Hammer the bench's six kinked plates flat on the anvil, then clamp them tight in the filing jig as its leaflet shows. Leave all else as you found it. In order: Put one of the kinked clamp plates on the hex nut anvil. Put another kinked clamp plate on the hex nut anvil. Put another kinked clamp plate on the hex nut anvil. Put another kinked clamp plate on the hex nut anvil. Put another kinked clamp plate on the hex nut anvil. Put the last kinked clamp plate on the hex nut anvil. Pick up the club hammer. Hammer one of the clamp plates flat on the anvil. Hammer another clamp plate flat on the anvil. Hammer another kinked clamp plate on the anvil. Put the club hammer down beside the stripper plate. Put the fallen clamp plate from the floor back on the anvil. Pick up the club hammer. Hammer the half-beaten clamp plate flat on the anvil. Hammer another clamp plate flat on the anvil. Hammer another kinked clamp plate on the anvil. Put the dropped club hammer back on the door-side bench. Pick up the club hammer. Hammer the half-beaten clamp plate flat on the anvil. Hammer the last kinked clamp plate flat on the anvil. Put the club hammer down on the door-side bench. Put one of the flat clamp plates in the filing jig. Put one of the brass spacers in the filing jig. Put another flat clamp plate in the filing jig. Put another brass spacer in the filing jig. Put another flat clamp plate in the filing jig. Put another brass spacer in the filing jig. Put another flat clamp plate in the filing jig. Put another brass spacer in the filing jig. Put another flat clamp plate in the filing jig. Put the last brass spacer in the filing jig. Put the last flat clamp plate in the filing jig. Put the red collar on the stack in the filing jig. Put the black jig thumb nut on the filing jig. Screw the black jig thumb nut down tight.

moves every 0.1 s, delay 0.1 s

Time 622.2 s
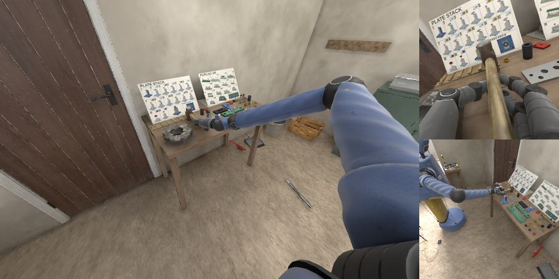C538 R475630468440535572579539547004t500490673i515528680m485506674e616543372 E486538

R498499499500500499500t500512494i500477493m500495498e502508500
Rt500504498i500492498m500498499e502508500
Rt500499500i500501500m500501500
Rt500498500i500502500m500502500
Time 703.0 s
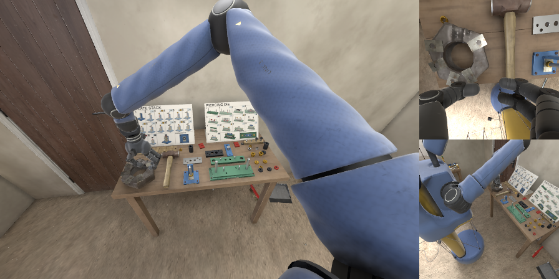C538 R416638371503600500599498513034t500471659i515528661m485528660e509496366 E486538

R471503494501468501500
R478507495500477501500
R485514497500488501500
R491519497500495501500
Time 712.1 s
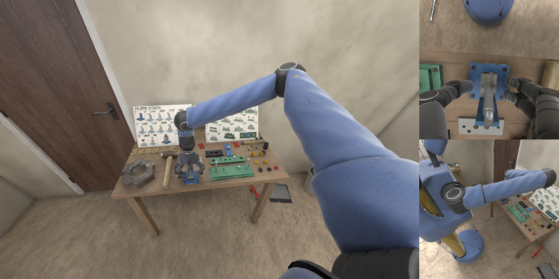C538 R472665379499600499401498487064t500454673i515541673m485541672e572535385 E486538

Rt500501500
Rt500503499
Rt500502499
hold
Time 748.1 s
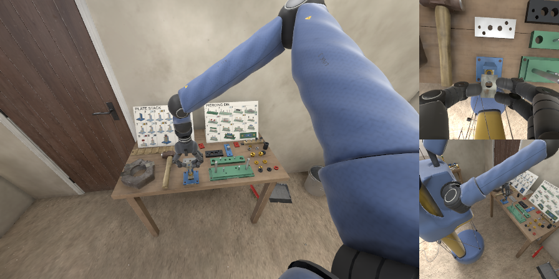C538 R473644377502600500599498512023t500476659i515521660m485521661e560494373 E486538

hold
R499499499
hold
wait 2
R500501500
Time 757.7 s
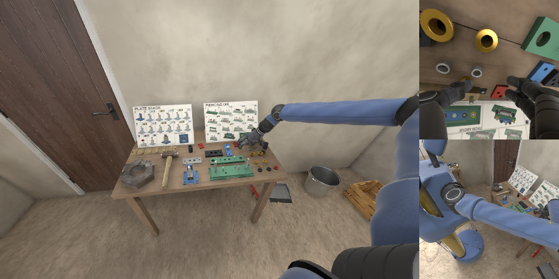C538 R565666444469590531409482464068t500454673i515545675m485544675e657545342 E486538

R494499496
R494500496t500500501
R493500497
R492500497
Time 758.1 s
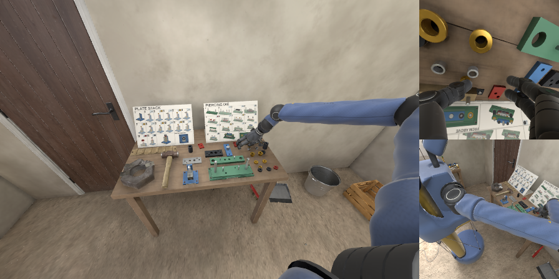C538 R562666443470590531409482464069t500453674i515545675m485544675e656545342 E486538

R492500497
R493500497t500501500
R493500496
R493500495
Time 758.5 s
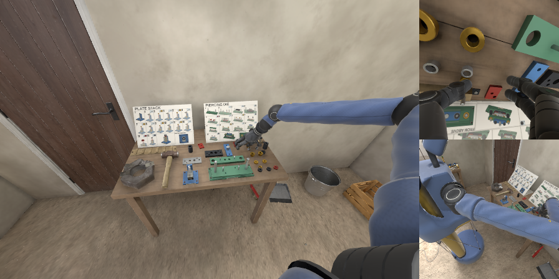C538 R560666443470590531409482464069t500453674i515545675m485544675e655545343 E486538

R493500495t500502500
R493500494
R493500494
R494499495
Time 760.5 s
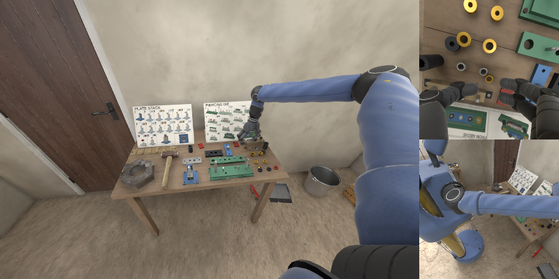C538 R568659444497600499405497470034t500471659i515528660m485528660e630533362 E486538

R500498500500500499500t500499500
Rm500501500
hold
hold
R499509498
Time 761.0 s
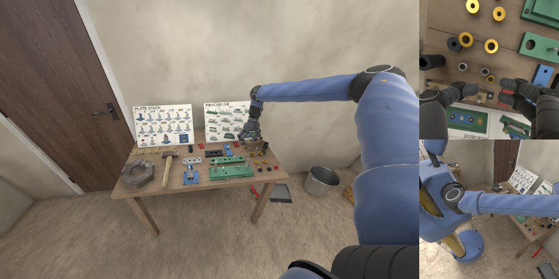C538 R568659445498600499405498470035t500470659i515528660m485528660e630533363 E486538

R499520498501501499500e495511505
R500528498e494514506
R500526499
R500521499
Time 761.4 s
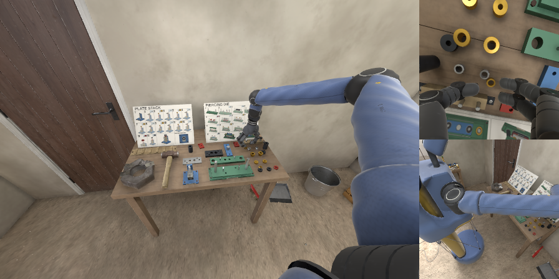C538 R569667445499600499404499471035t500470659i515528660m485528660e628537365 E486538

R499515498
R499507498
hold
hold
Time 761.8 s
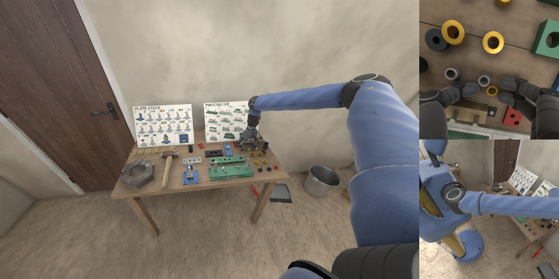C538 R569673445499600499404499471035t500470658i515528660m485528660e628540365 E486538

hold
Rt500505500i500496500m500496500
Ri500495500m500495500
Rt500505500i500495500
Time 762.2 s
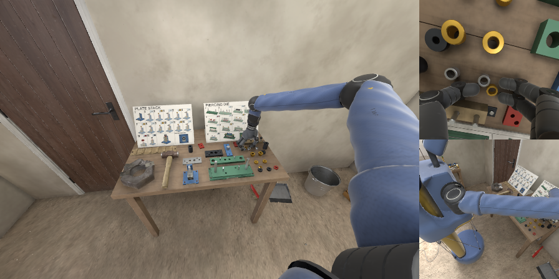C538 R569673445499600500404499471027t500474658i515524660m485525660e628540365 E486538

Rt500503500i500495500m500495500
Rt500502500i500495500m500495500
Rt500497500i500495500m500495500
Ri500495500m500495500
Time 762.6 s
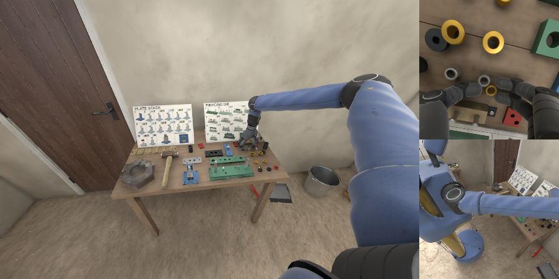C538 R569673445499600500404499471022t500475658i515518660m485519660e628540365 E486538

Ri500495500m500495500
Ri500495500m500495500
Ri500495500m500495500
Ri500495500m500495500
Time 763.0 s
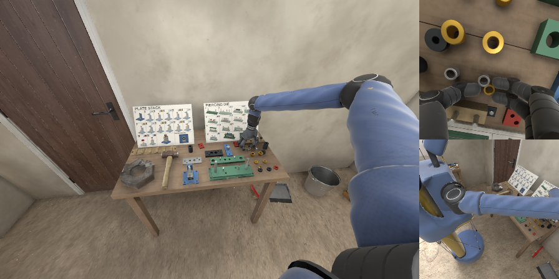C538 R569673445499600500404499471019t500473658i515513660m485515660e628540365 E486538

Ri500495500m500501500
Rt500503500i500499500m500499500
Rt500505499i500500499m500498499
Rt500507498i500499498m500496498
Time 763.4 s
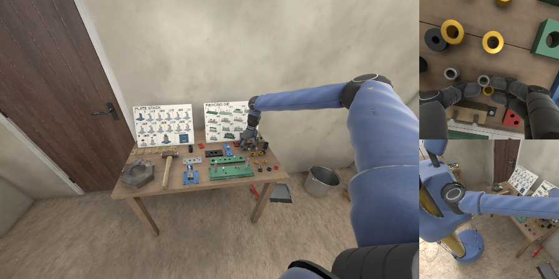C538 R569673445499600500404499471014t500476658i515511660m485514660e628540365 E486538

Rt500506498i500498498m500495498
hold
Rt500505499i500496499m500494498
hold
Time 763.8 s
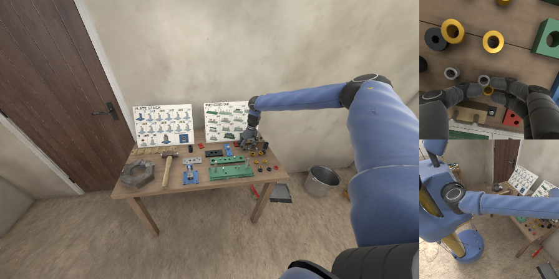C538 R569673445499600500404499471010t500478658i515509659m485513660e628540365 E486538

hold
Rm500494497
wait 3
R500483498
R500466498
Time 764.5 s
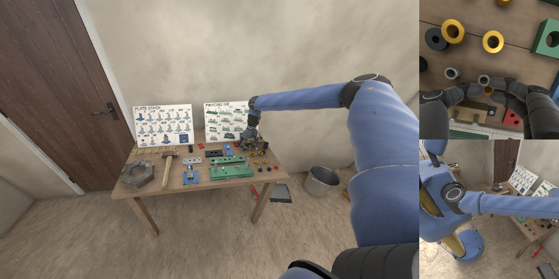C538 R569670444499600500404499471009t500479658i515508659m485513661e628539364 E486538

R500449498t500505499i500496499m500492497e504477494
R499441498i500498500e502473494
R499437499t500505498m500492496e501473494
R496441498e499475495
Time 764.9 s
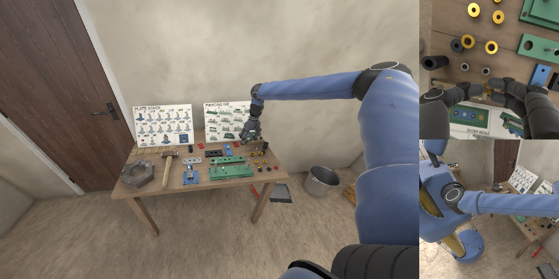C538 R569646444498600500404498471007t500480659i515506659m485513662e631528361 E486538

R483454489499499500500t500506497i500498499m500491495
R468470479
R456485470499498499500
R451495467499497500500e487497508
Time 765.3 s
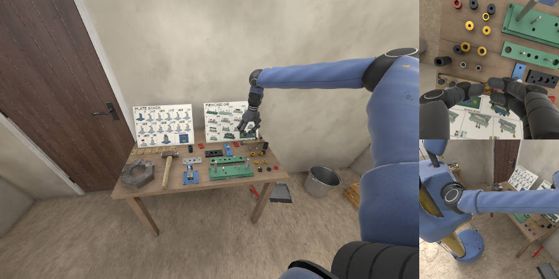C538 R555636436499600500405499469007t500480659i515506659m485513662e630522360 E486538

R449500465499497500500e485498509
R449500465500497500500e484500510
R449500465500496500500t500505498i500500501m500492496e482500511
R450500465499496501500t500506498e479499512
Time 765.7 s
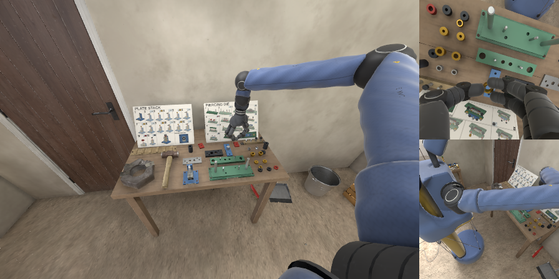C538 R537636423499600500406499465007t500480659i515506659m485513662e623520364 E486538

R450500465499496501500m500490495e478499512
R450499465499496501500t500506497i500499500e475500513
R449499464499495501500t500505497m500491495e472500514
R449500465499495500500e469500515
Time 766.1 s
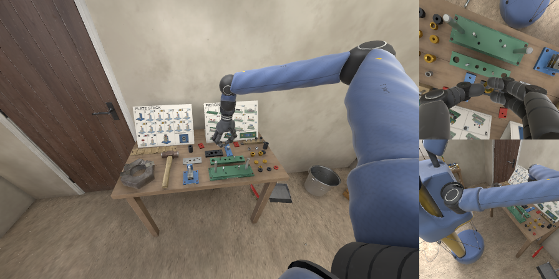C538 R516637409499600500409499459006t500480659i515506660m485513662e612519369 E486538

R450500465500496500500i500500501e467499514
R449500465500496501500t500504498
R450500465499496501500
R450500465499497501500i500501500e461501513
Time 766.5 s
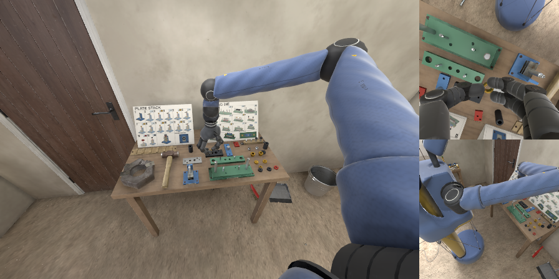C538 R493637393499600499412498453006t500480659i515505660m485513662e597518375 E486538

R451500466500497500500
R454499469
R462503473499498501500
R471508479
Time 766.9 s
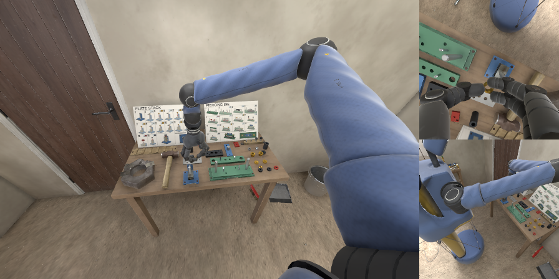C538 R476639381499600499413498450007t500480659i515506660m485513662e581518380 E486538

R484512488500499501500e485510505
R493514494e491508503
R498509497500500500500
hold
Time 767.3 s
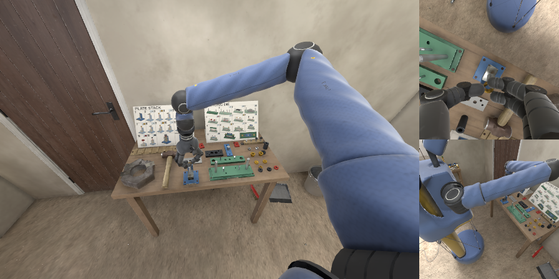C538 R473643379499600499413498450007t500480659i515506660m485513662e575520381 E486538

hold
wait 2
R498502500
R496505501
R497509501
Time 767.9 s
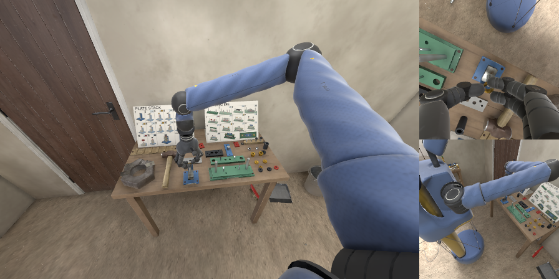C538 R472644380498600499413498450007t500480659i515506660m485513662e574522382 E486538

R498511500
R499512499
R499514500t500505497i500501502m500490493
R499522501t500506497m500490494
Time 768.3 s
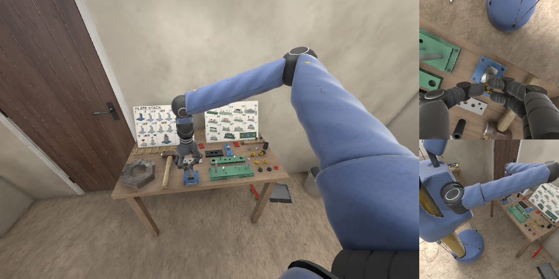C538 R472649380498600499413498450007t500480659i515506658m485512662e574525383 E486538

R499529501i500498500m500493497
R499531502e496520504
R499519502m500492496e499511502
R498505501
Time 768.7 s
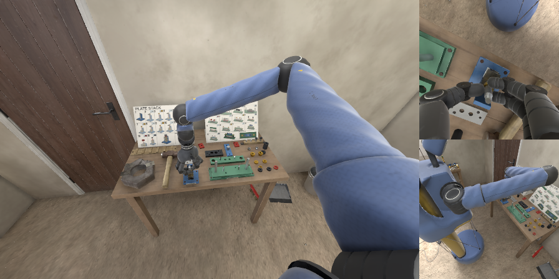C538 R472659379499600499413498450007t500480659i515506659m485513662e572531384 E486538

R498503502
R498503502
hold
hold
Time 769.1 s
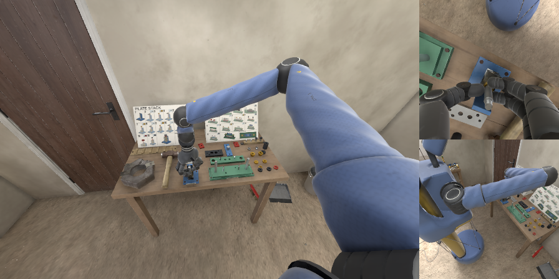C538 R472659380498600499413498450007t500480658i515506659m485513662e572531385 E486538

R499499500
hold
hold
hold
R499498499
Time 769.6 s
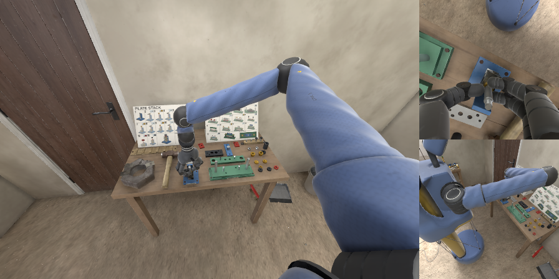C538 R472659379498600499413498450007t500480658i515506659m485513662e572531384 E486538

hold
hold
hold
hold
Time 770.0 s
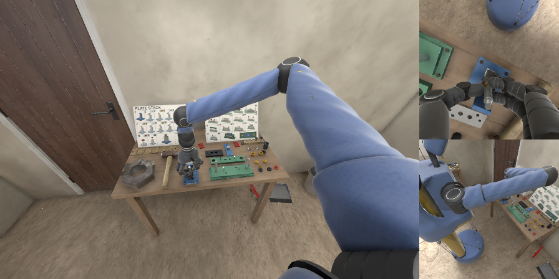C538 R472659379498600499413498450007t500480659i515506659m485513662e572531384 E486538

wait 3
Rt500505498i500498499m500493497
Rt500502499i500499500m500497499
Rt500499500i500501500m500501500
Rt500498500i500502500m500502500
Rt500496500i500504500m500504500
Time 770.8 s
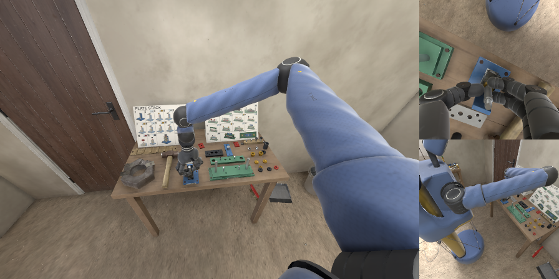C538 R472659379498600499413498450008t500479658i515506659m485513662e572531384 E486538

Rt500495500i500505500m500505500
Rt500490501i500518500m500512499
Ri500519499m500512498
R500499498t500497500i500517500
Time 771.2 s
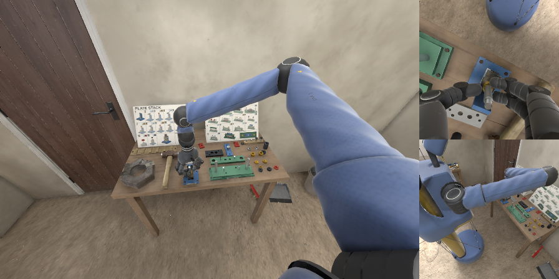C538 R472659379498600499413498450025t500472659i515517659m485521661e572531384 E486538

Ri500508501m500504499
Ri500502501
Ri500500501
hold
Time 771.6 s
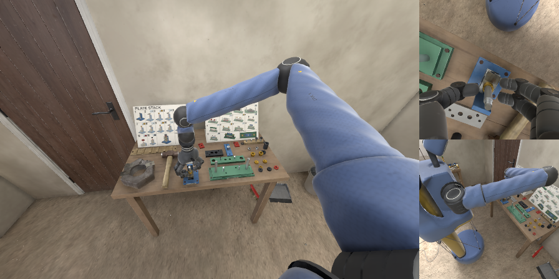C538 R472659379498600499413498450034t500471659i515528660m485527660e572531384 E486538

hold
R499497499
R499486501
R498471502
R496454501
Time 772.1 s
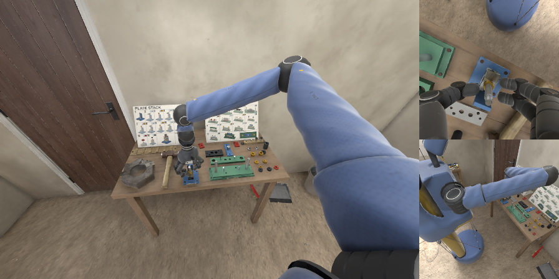C538 R472651380498600499413498450034t500471659i515528660m485527660e573528383 E486538

R492446499500499500500e502469493
R476457498500494500500e482471495
R458476498500487499500
R444493498500479499500
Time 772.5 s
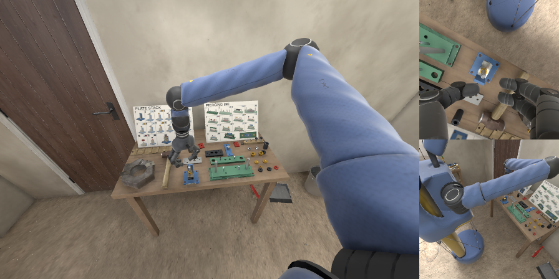C538 R462637380498600499418498442034t500471659i515528660m485527660e565516382 E486538

R438499498500475500500
R437501497500471500500e437496498
R438500496500469500500
R438499496501467501500
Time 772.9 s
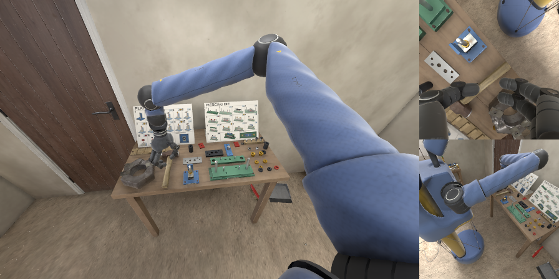C538 R437637379500600498448498415034t500471659i515528660m485527660e540514380 E486538

R438501497501467501500
R437501497501466501500e436495484
R437501497501467501500
R437500497501469501500
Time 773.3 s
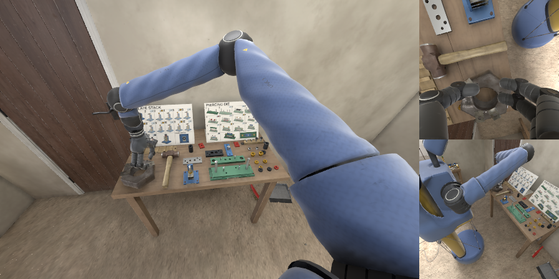C538 R412638378501600498494498400034t500471659i515528660m485527660e513512374 E486538

R438500497501471501500
R440501497501474501500
R444503497501479501500e443505472
R458510498501486501500
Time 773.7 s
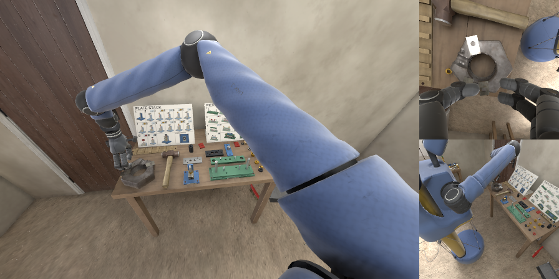C538 R387639378501600497531497405034t500471659i515528660m485527660e488513363 E486538

R473518499501492501500
R489522500
R497520499
R501512500
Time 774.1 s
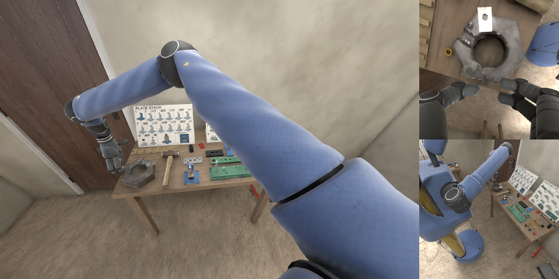C538 R380648378501600498538497408034t500471659i515528660m485527660e480520360 E486538

hold
hold
hold
hold
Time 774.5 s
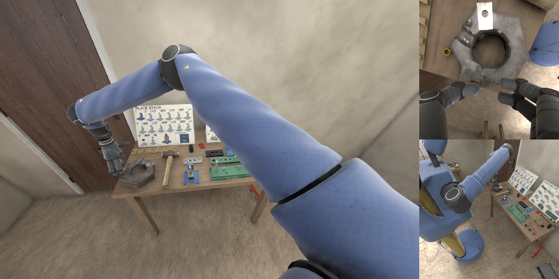C538 R380649378501600498538498407034t500471659i515528660m485527660e480520360 E486538

hold
hold
R501499499
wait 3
R502507499
R503515499
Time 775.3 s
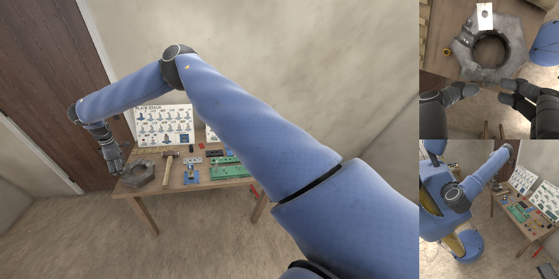C538 R380650378501600498538498407034t500471659i515528660m485527660e480521361 E486538

R503519499
R502518500
R501514499
R501510498
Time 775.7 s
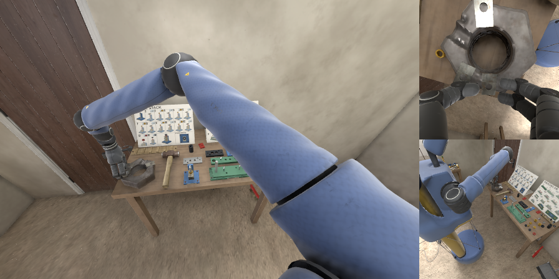C538 R381658378501600498538498407034t500471659i515528660m485527660e480526362 E486538

hold
hold
hold
hold
Rt500504500i500496500m500496500
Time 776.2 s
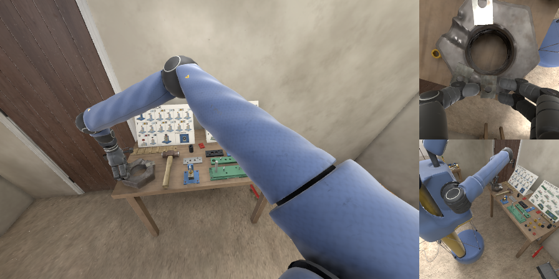C538 R381659378501600498538498407034t500471659i515528660m485527660e480527362 E486538

Rt500505500i500495500m500495500
Ri500495500m500495500
Rt500503500i500495500m500495500
Rt500503500i500495500m500495500
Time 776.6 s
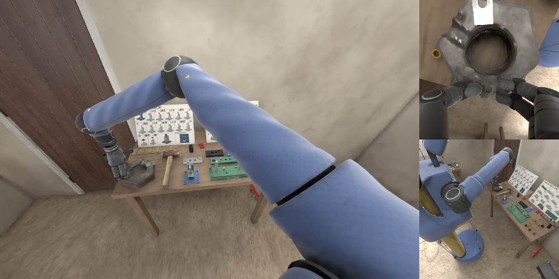C538 R381659378501600498538498407024t500475659i515522660m485522660e480527362 E486538

Ri500495500m500495500
Rt500499499i500499499m500499499
Rt500502498i500498498m500498498
hold
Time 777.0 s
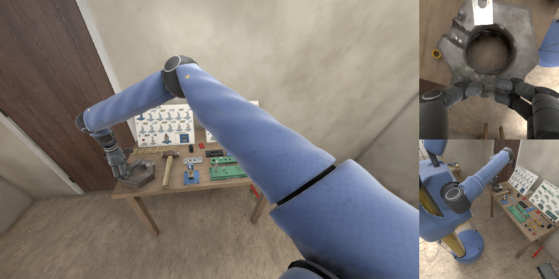C538 R381659378501600498538498407023t500475659i515521660m485521660e480527362 E486538

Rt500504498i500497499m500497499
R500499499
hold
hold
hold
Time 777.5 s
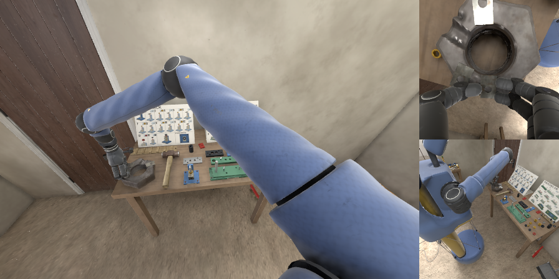C538 R381659378501600498538498407023t500475659i515521660m485521660e480527362 E486538

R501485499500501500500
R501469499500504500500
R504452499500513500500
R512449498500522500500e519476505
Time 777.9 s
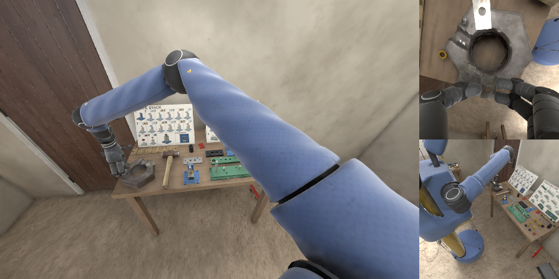C538 R382648378500600498530498405023t500475659i515521660m485521660e483521362 E486538

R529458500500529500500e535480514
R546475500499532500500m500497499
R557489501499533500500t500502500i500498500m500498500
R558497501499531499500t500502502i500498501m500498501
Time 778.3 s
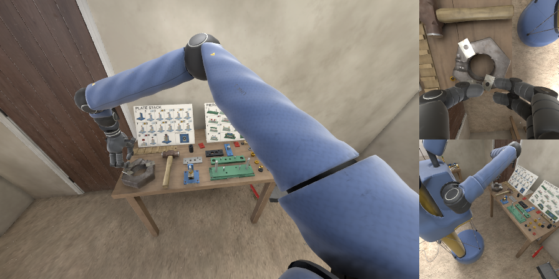C538 R398636378498600499487499401016t500479657i515518659m485517659e502515371 E486538

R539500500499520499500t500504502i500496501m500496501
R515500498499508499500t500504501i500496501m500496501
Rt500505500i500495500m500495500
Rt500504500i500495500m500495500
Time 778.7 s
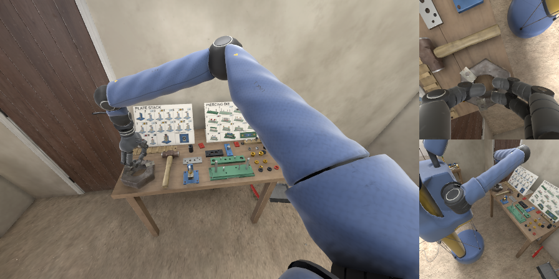C538 R407636378499600499469498405008t500483659i515513660m485513660e512516375 E486538

Rt500504500i500495500m500495500
Rt500504500i500495500m500495500
R496500499t500494500i500508500m500508500
R484504499t500485501i500517500m500517500
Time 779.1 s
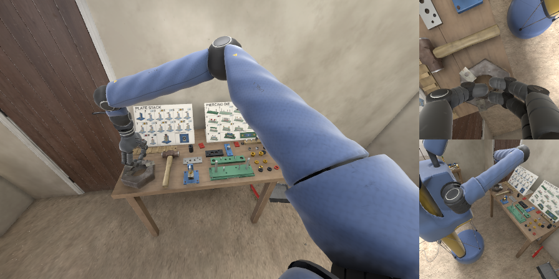C538 R407636378499600498469498405001t500486659i515510660m485509660e511517375 E486538

R472508498
R465510498500499500500t500492500
R465511499
R468513499501499500500
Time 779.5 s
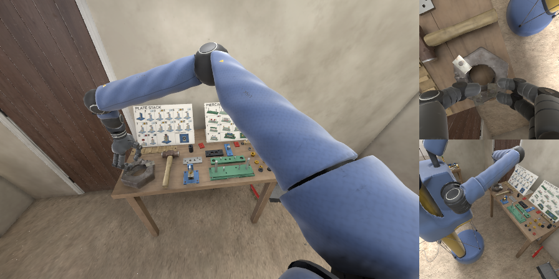C538 R394640378499600498470498405030t500473659i515526660m485525661e499521371 E486538

R472516499
R479516499
R488513499
R495506499
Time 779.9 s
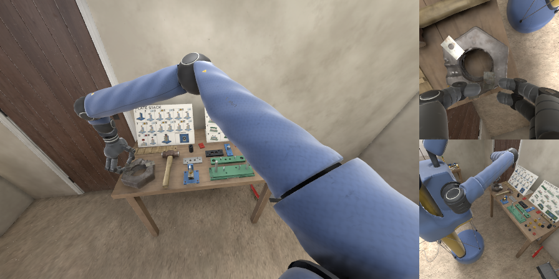C538 R385647378500600498470498405031t500472659i515526660m485526661e489527367 E486538

hold
hold
hold
R500499499
